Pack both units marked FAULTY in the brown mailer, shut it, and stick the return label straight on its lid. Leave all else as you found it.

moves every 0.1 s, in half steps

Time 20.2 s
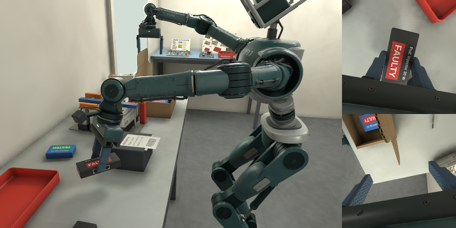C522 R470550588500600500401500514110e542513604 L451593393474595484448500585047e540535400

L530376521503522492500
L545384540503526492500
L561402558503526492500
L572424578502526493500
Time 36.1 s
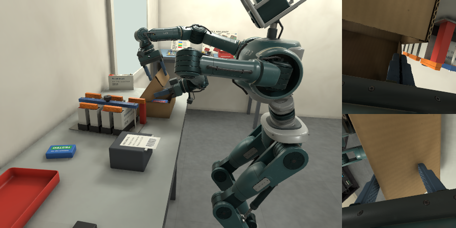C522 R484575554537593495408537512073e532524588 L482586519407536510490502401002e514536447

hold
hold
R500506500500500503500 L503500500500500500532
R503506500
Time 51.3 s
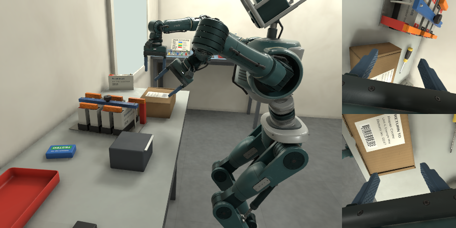C522 R478569564497600500401497512080e543512605 L491573504426567510434426509079e527513428

done
